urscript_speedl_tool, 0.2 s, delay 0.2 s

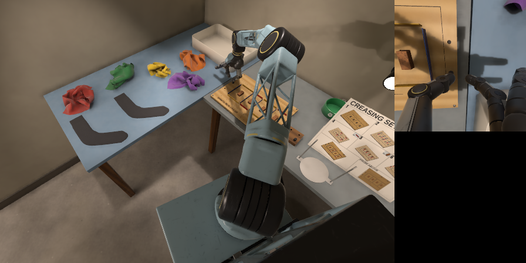R 231 864 1019, -3 100 5, -61 -6 79, 22, tips 0 -24 176, 30 121 160, 0 22 178, -30 124 158. Base. Head -25 56. Camera 922, 0 83 55, 100 0 0

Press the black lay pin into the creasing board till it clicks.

speedl(in_tool([0.004, -0.038, -0.100, 0.00, 0.00, 0.00]), a=5)
rq_move(216)
set_thumb([0.000, 0.008, -0.002])
set_index([0.000, 0.000, 0.000])
set_middle([0.000, 0.000, 0.000])
set_ring([0.000, 0.000, 0.000])
set_base([0.000, 0.000, 0.00])
set_head([0.00, 0.00])
